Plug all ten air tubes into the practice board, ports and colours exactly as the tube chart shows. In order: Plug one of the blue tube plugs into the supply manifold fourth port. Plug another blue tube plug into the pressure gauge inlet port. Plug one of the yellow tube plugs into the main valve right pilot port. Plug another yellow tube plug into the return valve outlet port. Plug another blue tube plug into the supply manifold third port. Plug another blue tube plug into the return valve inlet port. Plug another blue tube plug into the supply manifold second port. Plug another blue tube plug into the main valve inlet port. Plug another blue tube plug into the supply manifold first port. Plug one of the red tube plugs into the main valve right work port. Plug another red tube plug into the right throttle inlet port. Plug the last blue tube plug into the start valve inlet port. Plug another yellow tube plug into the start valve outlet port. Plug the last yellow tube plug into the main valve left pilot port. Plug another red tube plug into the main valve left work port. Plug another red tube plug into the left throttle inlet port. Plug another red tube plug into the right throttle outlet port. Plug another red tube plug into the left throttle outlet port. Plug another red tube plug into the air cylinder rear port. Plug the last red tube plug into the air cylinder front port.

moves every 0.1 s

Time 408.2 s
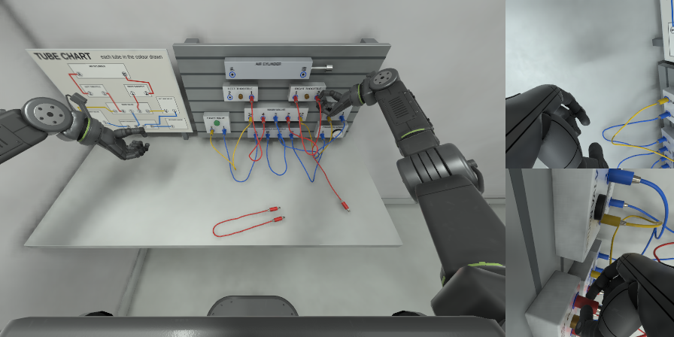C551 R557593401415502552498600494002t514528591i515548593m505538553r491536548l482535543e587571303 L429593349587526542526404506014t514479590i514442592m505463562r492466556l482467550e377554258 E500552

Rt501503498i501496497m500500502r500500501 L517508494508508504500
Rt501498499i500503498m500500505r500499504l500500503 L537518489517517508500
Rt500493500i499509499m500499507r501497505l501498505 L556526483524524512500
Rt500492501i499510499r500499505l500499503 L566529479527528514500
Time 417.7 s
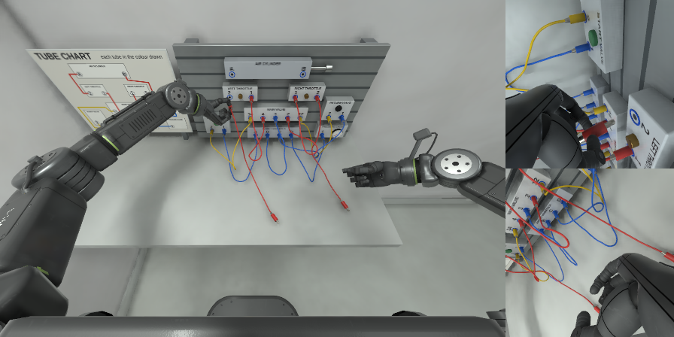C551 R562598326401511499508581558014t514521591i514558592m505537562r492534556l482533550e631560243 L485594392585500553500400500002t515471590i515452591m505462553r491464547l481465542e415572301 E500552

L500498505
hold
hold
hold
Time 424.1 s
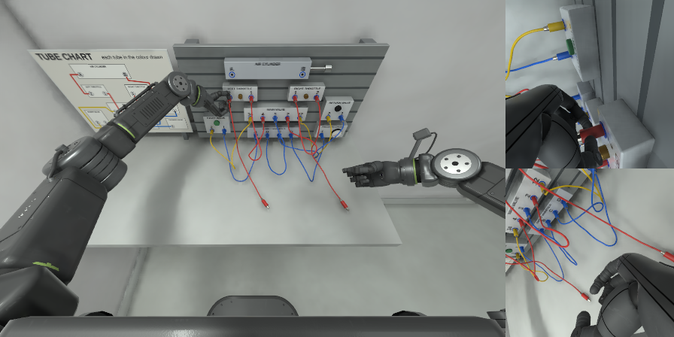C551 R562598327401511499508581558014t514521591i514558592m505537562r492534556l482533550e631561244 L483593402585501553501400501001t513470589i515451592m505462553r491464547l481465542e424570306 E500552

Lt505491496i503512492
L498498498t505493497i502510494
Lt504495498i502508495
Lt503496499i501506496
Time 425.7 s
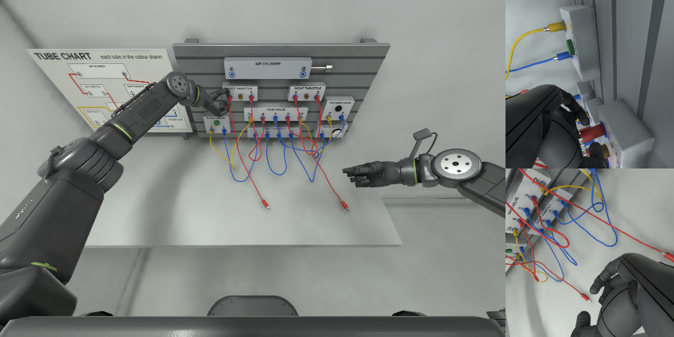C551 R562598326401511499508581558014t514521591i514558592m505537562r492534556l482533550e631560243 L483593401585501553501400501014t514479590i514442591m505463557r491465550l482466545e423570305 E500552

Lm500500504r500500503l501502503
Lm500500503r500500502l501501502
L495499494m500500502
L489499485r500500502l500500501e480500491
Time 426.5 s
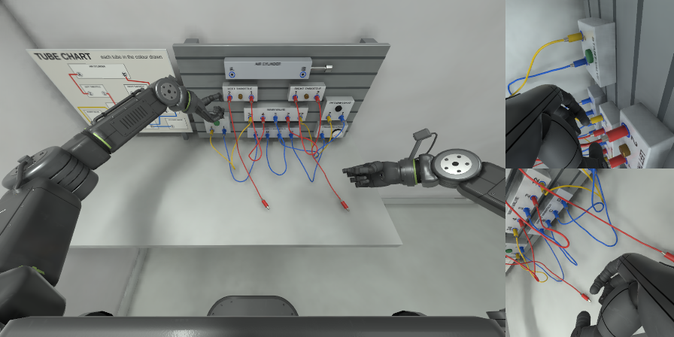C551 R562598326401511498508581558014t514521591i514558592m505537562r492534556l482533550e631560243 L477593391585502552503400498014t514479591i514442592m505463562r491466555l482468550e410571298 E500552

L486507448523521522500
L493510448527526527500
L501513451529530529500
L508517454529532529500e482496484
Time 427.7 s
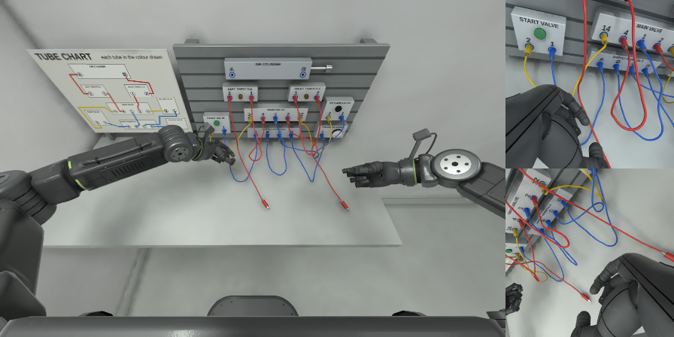C551 R562598326401511499508581558014t514521591i514558592m505537562r492534556l482533550e631561244 L489616349575564485512465407014t514479591i514442592m505463562r491466555l482467550e398573288 E500552

L534538472525541519500e522506517
L533540474524542518500
L532543477524542517500
L532548478523542515500
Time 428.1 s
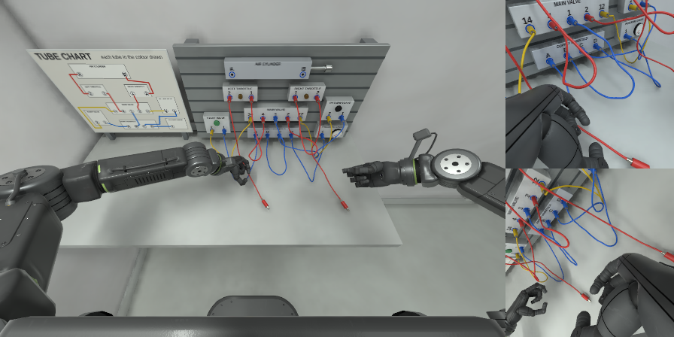C551 R562598326401511499508581558014t514521591i514558592m505537562r492534556l482533550e631561244 L500629341550583476471490405014t514479591i514442592m505463562r491466555l482467550e405575293 E500552

L526542482519535512500
L516527488512523507500
L507512494
hold
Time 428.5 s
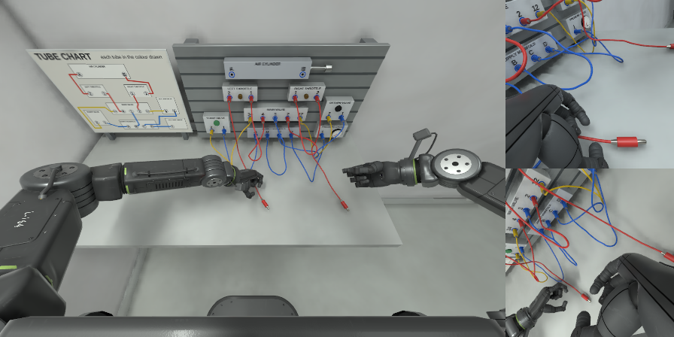C551 R561598326401511499508581558014t514521591i514558592m505537562r492534556l482533550e631561243 L506640336533591477444500417014t514479591i514442592m505463562r491466555l482467550e412577297 E500552

hold
hold
L506504494500499500500
L512510489
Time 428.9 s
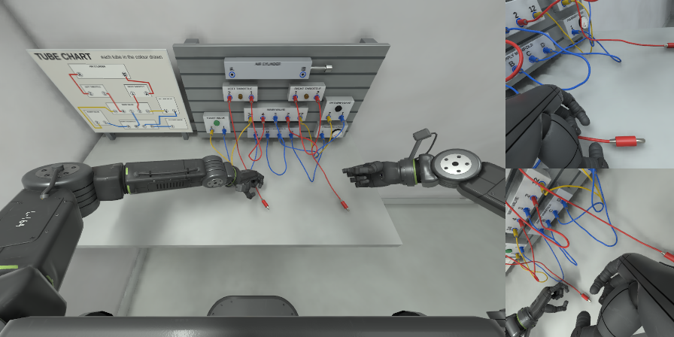C551 R562598326401511499508581558014t514521591i514558592m505537562r492534556l482533550e631561243 L506641336533592477443500418014t514479591i514442592m505463562r491466555l482467550e413578297 E500552

L517516486500498500500
L516519487
L512522490
L508522493
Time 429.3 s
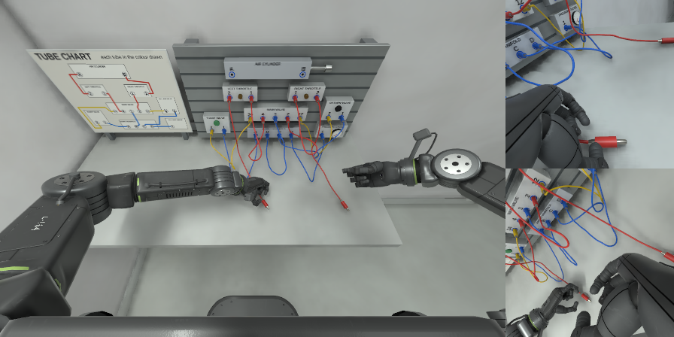C551 R561598326401511499508581558014t514521591i514558592m505537562r492534556l482533550e631561244 L511647332533592478445500417014t514479591i514442592m505463562r491466555l482467550e416584296 E500552

L505519495
L502515497e506507499
L500509498e504503500
Le502501500
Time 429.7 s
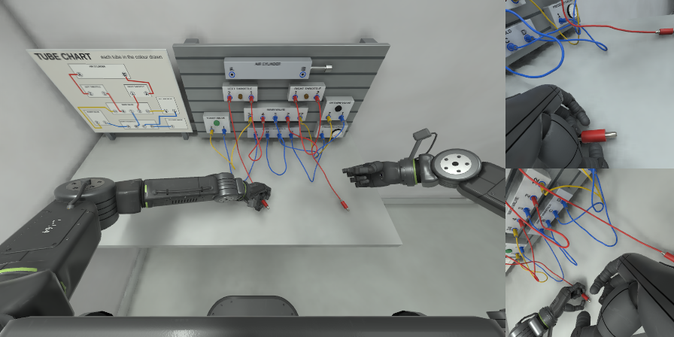C551 R561598326401511499508581558014t514521591i514558592m505537562r492534556l482533550e631561243 L513652331533592478445500417014t514479591i514442592m505463562r491466555l482467550e419587296 E500552

hold
hold
hold
Lt500499500i500501500
Lt500495500i500505500
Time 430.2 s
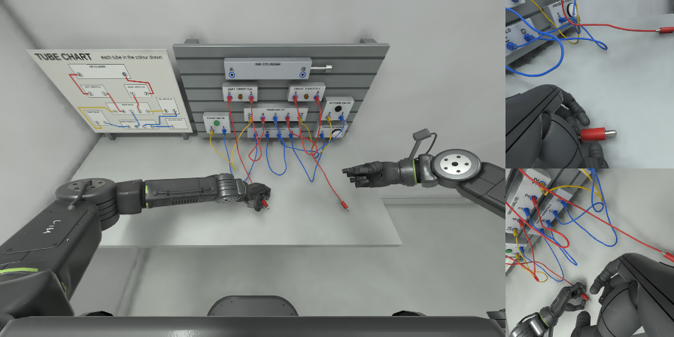C551 R561598326401511499508581558014t514521591i514558592m505537562r492534556l482533550e631561244 L513653331533592478445500417013t514479591i514443592m505463562r491466555l482467550e419587295 E500552

hold
Li501505500
Li501505500
Lt501499500i501505500
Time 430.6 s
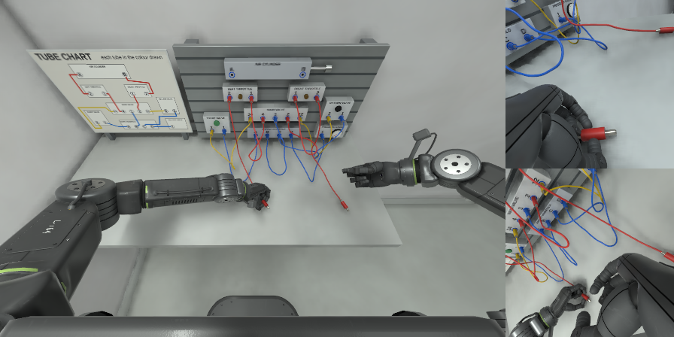C551 R561598326401511499508581558014t514521591i514558592m505537562r492534556l482533550e631561244 L513653331533592478445500417006t514474591i515449592m505463562r491466555l482467550e419587295 E500552

Lt500498500i500505500
Lt500501499i500502499
Lt501494497i501507496m500500499r500500499l501500499
Lt502487494i503512493m500500497r500500497l501500498
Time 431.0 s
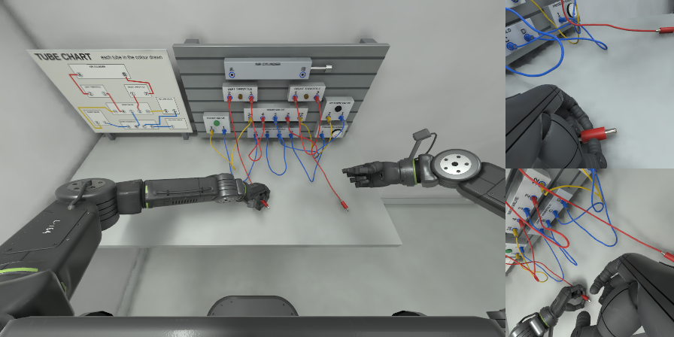C551 R561598326401511499508581558014t514521591i514558592m505537562r492534556l482533550e631561244 L513653331533592478445500417004t515474590i515452591m505463562r491466555l482467550e419587295 E500552

Lt502484492i503514491
Li503513492m500500497l501500498
Lt501485492m500500497r500500498l500500498
Li503514492r500500498l500500498
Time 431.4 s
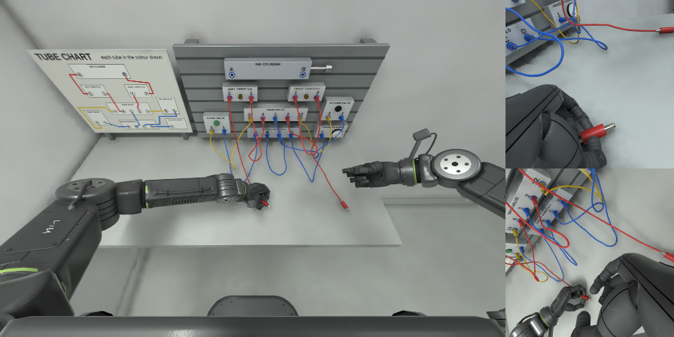C551 R561598326401511499508581558014t514521591i514558592m505537562r492534556l482533550e631561244 L513653331533592478445500417002t515473590i516453591m505463558r491466552l482467547e419587295 E500552

Lm500500497r500500498l500500498
L499496499t501485492r500500498
L499492499m500500498r500500498l500499498
L499486499i503514491m500500498r500499498
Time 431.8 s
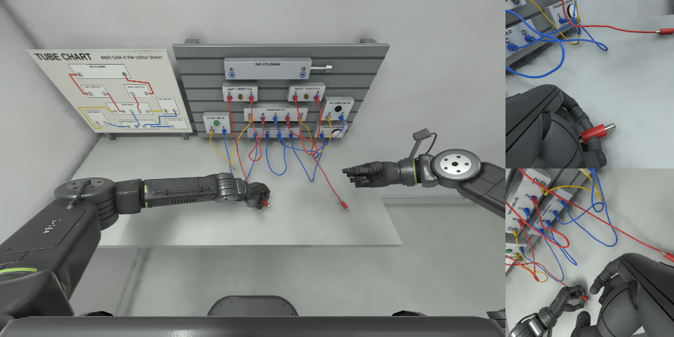C551 R561598326401511499508581558014t514521591i514558592m505537562r492534556l482533550e631561243 L513651331533592478445500417002t515473591i516453591m506463555r492466549l482466545e418587295 E500552

L500481499
L500482499
Lt501484491m500499499r500499498l500499499
hold
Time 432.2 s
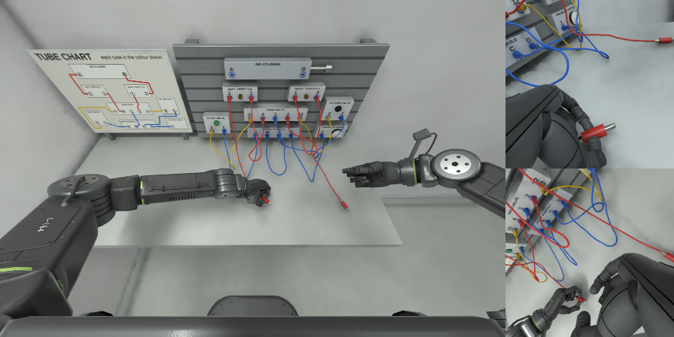C551 R561598326401511499508581558014t514521591i514558592m505537562r492534556l482533550e631561244 L513647331533592478445500417002t515473590i516453591m506462553r492465548l482465543e417585296 E500552

hold
hold
L494492496494491495500
L489484493487483491500
L484476492482476488500e476503484
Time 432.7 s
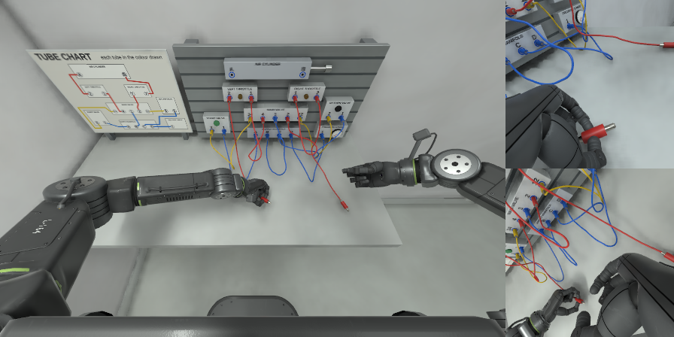C551 R561598326401511499508581558014t514521591i514558592m505537562r492534556l482533550e631561243 L512644331539589476451498413003t515473590i516453591m506462553r492464547l482465543e415586294 E500552

L482472493480474486500
L481468496480474486500
L481466498480474486500
L480464501479474485500
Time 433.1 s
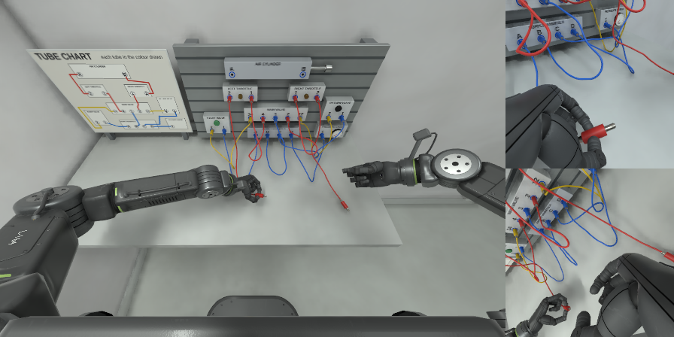C551 R562598326401511499508581558014t514521591i514558592m505537562r492534556l482533550e631561244 L507634329559576472477483404003t515472590i516453591m506462553r492464547l482465543e407586289 E500552

L479463503479474485500
L479461507479475485500
L479460509479475485500
L479459512479475485500e483487491
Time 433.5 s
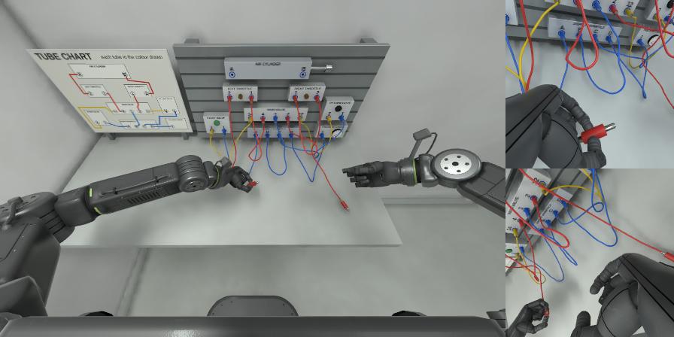C551 R562598326401511499508581558014t514521591i514558592m505537562r492534556l482533550e631561244 L501621331578558476500462407002t515472590i516453591m506462553r492464547l482465543e400584284 E500552

L479459514479475485500e484486492
L479459517479475484500e486485494
L479459520478476484500
L481459523478476484500
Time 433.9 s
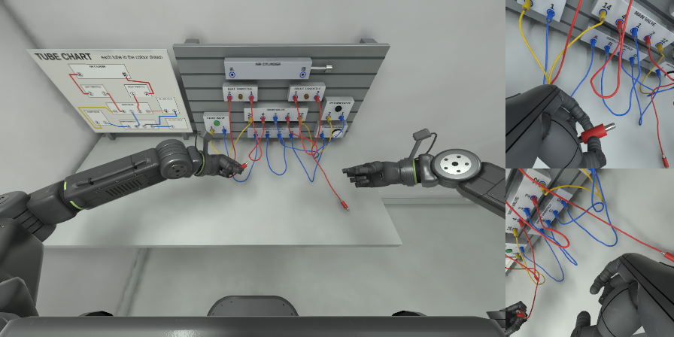C551 R562598326401511499508581558014t514521591i514558592m505537562r492534556l482533550e631561244 L495608337591539489516440422002t515472590i516453591m506462553r492464547l482465543e395579281 E500552

L482460526478476484500
L484461529479476484500
L485462532479476484500
L487463535479476484500
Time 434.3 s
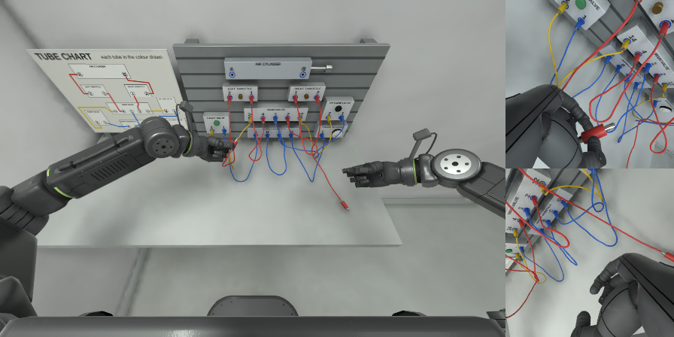C551 R562598326401511499508581558014t514521591i514558592m505537562r492534556l482533550e631561244 L489595347597521507521420444002t515472590i516453591m506462553r492464547l482465543e394576282 E500552

L490465538478476484500
L493467541478476483500
L495469543478477483500
L497472543479478484500
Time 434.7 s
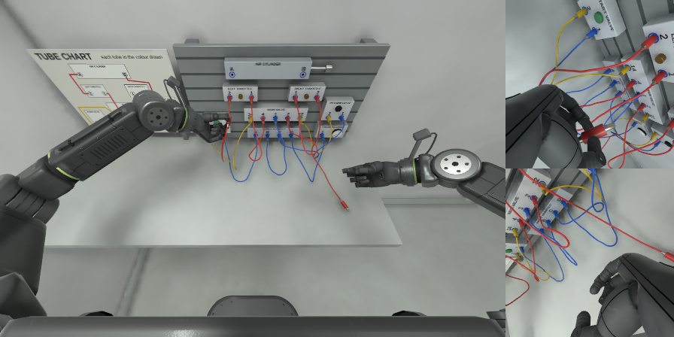C551 R562598326401511499508581558014t514521591i514558592m505537562r492534556l482533550e631561244 L487584361595508529516406471002t515472590i516453591m506462553r492464547l482465543e398574287 E500552

L499476543480480485500
L501480542483482488500e525490524
L503484542486485490500e527490524
L505487542490489492500e529488524
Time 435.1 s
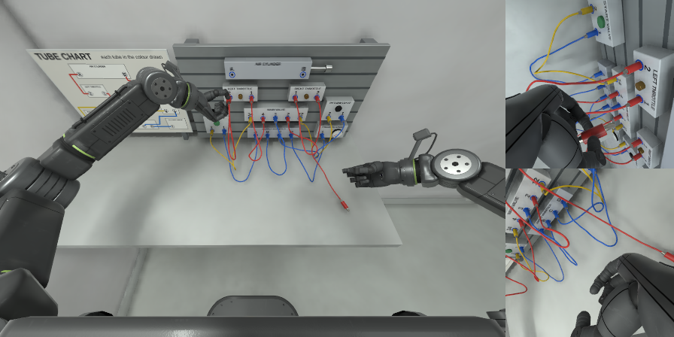C551 R562598326401511499508581558014t514521591i514558592m505537562r492534556l482533550e631561243 L486577376588502547505400494002t515472590i516453591m506462553r492464547l482465543e406572295 E500552

L506490542493492494500e533490524
L508492542
L508495540
L506497529
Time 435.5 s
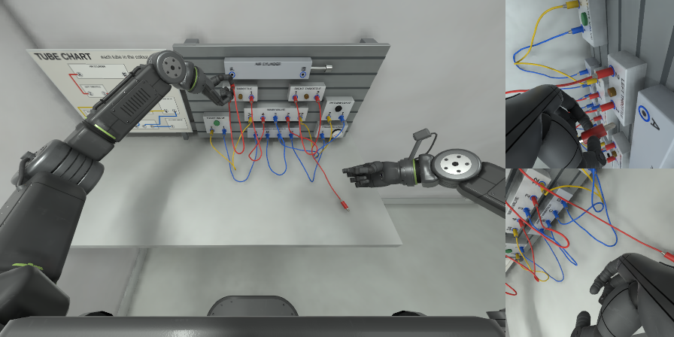C551 R562598326401511499508581558014t514521591i514558592m505537562r492534556l482533550e631561243 L489574390585500553500400501002t515472590i516453591m506462553r492464547l482465543e417568302 E500552

hold
hold
L499499500
hold
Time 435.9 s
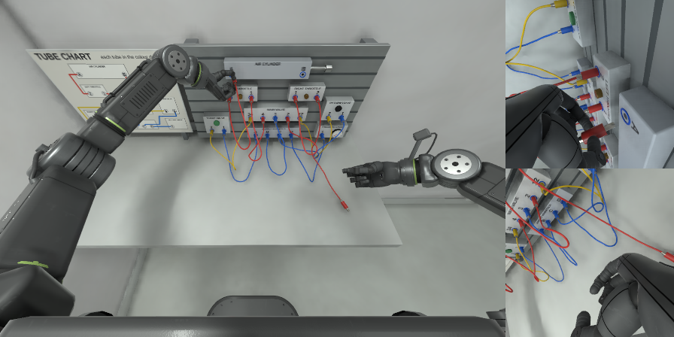C551 R561598326401511499508581558014t514521591i514558592m505537562r492534556l482533550e631560243 L490574394585500553500400500002t515472590i516453591m506462553r492464547l482465543e421567304 E500552

hold
hold
hold
hold
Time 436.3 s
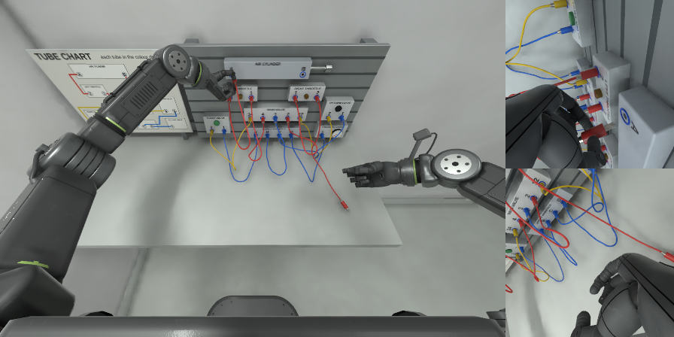C551 R561598326401511499508581558014t514521591i514558592m505537562r492534556l482533550e631561243 L490574394585500553500400500002t515472590i516453591m506462553r492464547l482465543e421567305 E500552

hold
L498499502498500500500
L497500505496500499500
L497499507496500499500
L497500506
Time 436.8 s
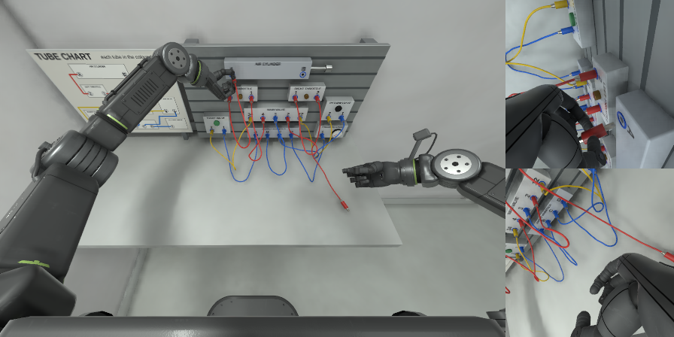C551 R562598326401511499508581558014t514521591i514558592m505537562r492534556l482533550e631561243 L489574396585501553500400503002t515472590i516453591m506462553r492464547l482465543e423566305 E500552

hold
L498499501
hold
L499499499
hold
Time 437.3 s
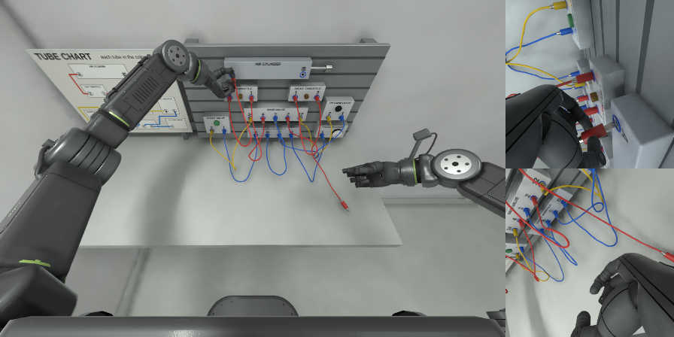C551 R562598326401511499508581558014t514521591i514558592m505537562r492534556l482533550e631560243 L489574397585502553500400504002t515472590i516453591m506462553r492464547l482465543e424566306 E500552

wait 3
L499499498
hold
Lt502485492i503515491
hold
hold
L499499500
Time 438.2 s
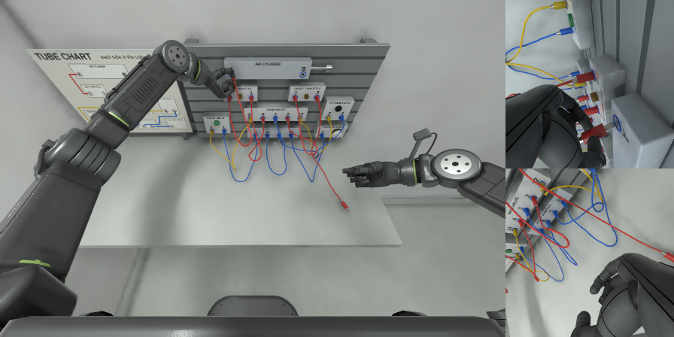C551 R561598326401511499508581558014t514521591i514558592m505537562r492534556l482533550e631560243 L489574397585502553500400504002t515472590i516453592m506462553r492464547l482465543e424566306 E500552

L498499502
L498499503
L498499503
L497499502
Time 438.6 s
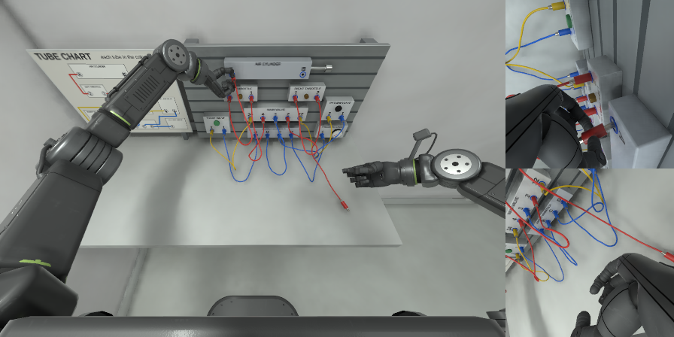C551 R561598326401511499508581558014t514521591i514558592m505537562r492534556l482533550e631560243 L489574398585502553500400504002t515472590i516453592m506462553r492464547l482465543e425565306 E500552

L496498500
L494498500
L493499500
hold
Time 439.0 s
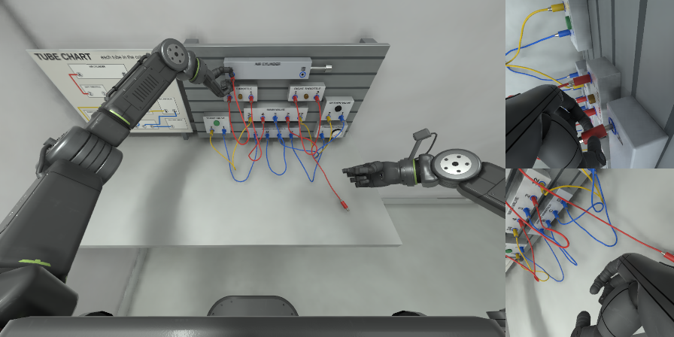C551 R561598326401511499508581558014t514521591i514558592m505537562r492534556l482533550e631561243 L487573398585502553500400504002t515472590i515453592m506462553r492464547l482465543e424565307 E500552

hold
hold
Lt501484491
hold
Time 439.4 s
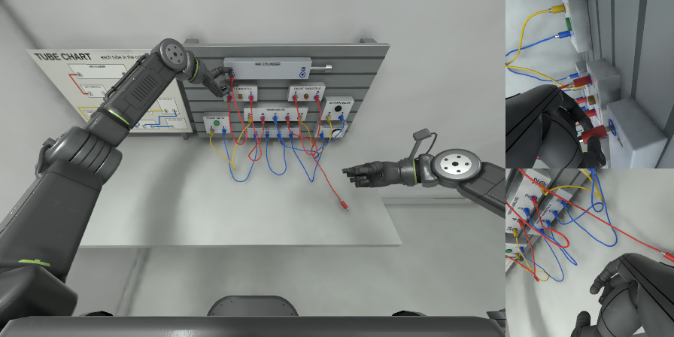C551 R561598326401511499508581558014t514521591i514558592m505537562r492534556l482533550e631561243 L487574398585502553500400504002t515472591i515453592m506462553r492464547l482465543e424565306 E500552

hold
L497499500t503480488i505519487
L497498500t503479487i505520486
L497498501i505520485
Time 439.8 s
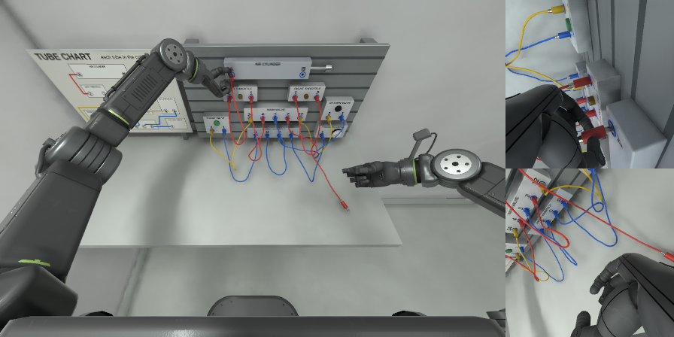C551 R561598326401511499508581558014t514521591i514558592m505537562r492534556l482533550e631561244 L487574399585502553500400504002t514472591i515453592m506462553r492464547l482465543e424565307 E500552

L497499503
L497499504
L497498505
L497498506
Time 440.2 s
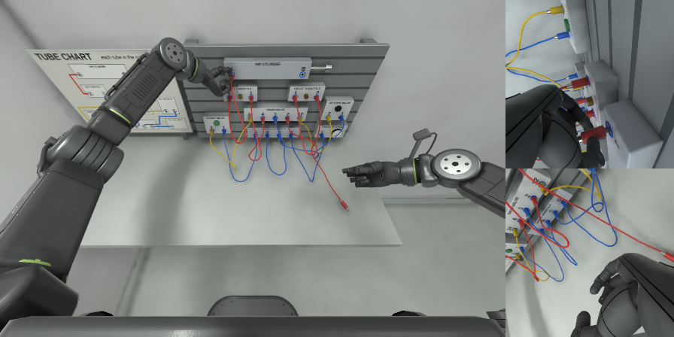C551 R561598326401511499508581558014t514521591i514558592m505537562r492534556l482533550e631561244 L487574400585502553500400504002t514472591i515453592m506462553r492464547l482465543e425565307 E500552

L498498506
L498498507
L498498508
hold
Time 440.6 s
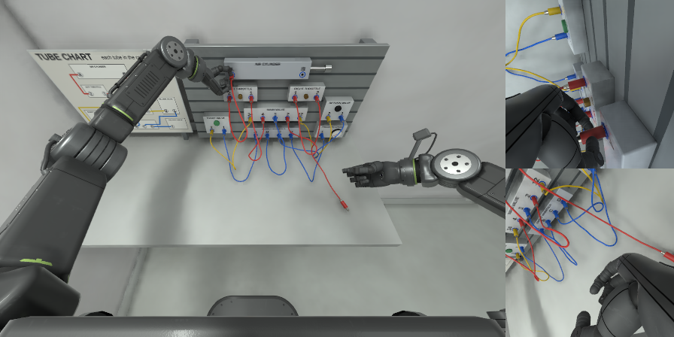C551 R561598326401511499508581558014t514521591i514558592m505537562r492534556l482533550e631561244 L487573401585502553500400505002t513472590i515453592m506462553r492464547l482465543e427564308 E500552

hold
hold
hold
hold
L498498500t504481489i504520486
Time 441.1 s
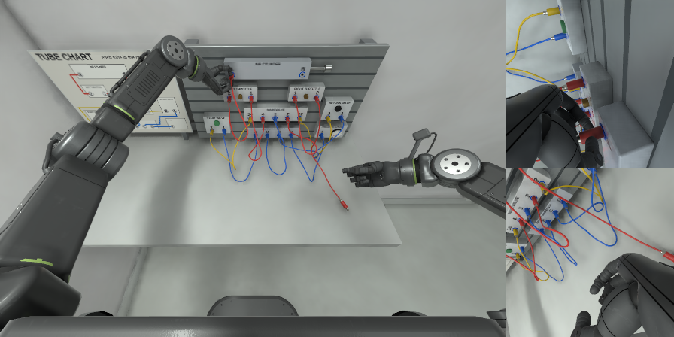C551 R561598327401511499508581558014t514521591i514558592m505537562r492534556l482533550e631561244 L486573402585502553500400505002t513471590i515452593m506462553r492464547l482465543e428563309 E500552

L498498497t504485492i504516490
Lt503488494i503514492
Lt503490495i503512493
Lt502491496i502510495
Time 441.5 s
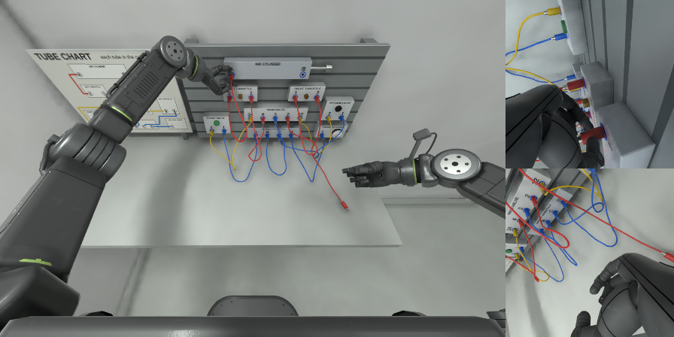C551 R561598326401511499508581558014t514521591i514558592m505537562r492534556l482533550e631561243 L486573401585502553500400505002t514472591i515453593m506462553r492464547l482465543e427564307 E500552

L499498498t502492496i502509495
Lt502493497i502508496
Lt501493497
Lt501495498i501506497
Lt500500499i499500498m500501504r500500501l501501503
Lt500505499i499493498m500501507r500501505l501503504
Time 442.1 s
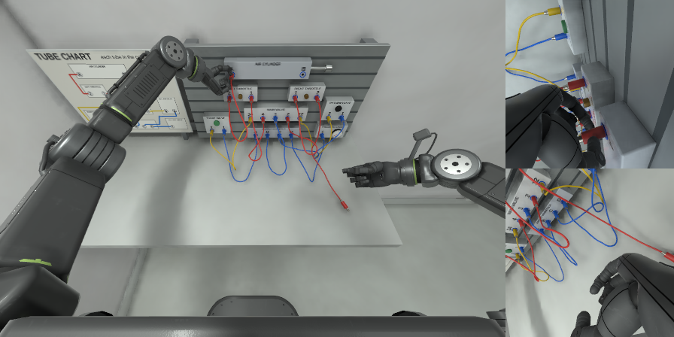C551 R561598326401511499508581558014t514521591i514558592m505537562r492534556l482533550e631560243 L486573401585502553500400504003t514472591i516451593m506462554r492464547l482465544e426564307 E500552

Lt500507501i499490499m500499506r500502508l500501504
Lt499507501i498491499m500500505l500500502
Lt500503500i499495500m500501504l500500501
Lt500501499i499499500l500500501
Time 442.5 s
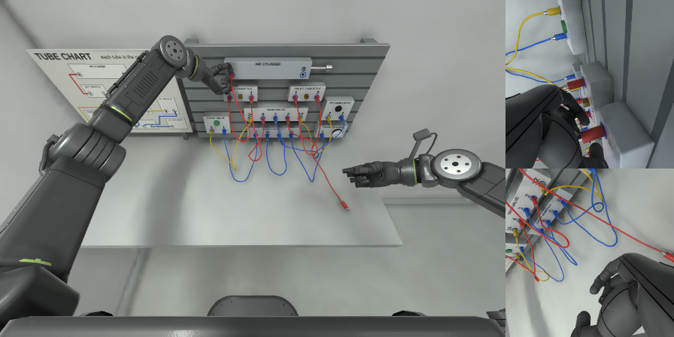C551 R562598326401511499508581558014t514521591i514558592m505537562r492534556l482533550e631560243 L486573401585502553500400504015t514479591i514441591m506463562r492466555l482467547e427564307 E500552

Ll500500501
Ll500500501
Ll500500501
L495499494l500500501
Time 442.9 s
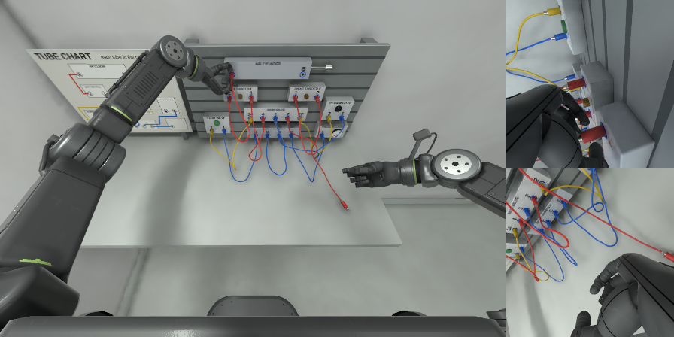C551 R562598326401511499508581558014t514521591i514558592m505537562r492534556l482533550e631560243 L486573401585502553500400504014t514479590i514442592m506464563r492466555l482467549e427564307 E500552

L489499486
L482499477l501500501
L477499470
L474499460500504500500e457509477
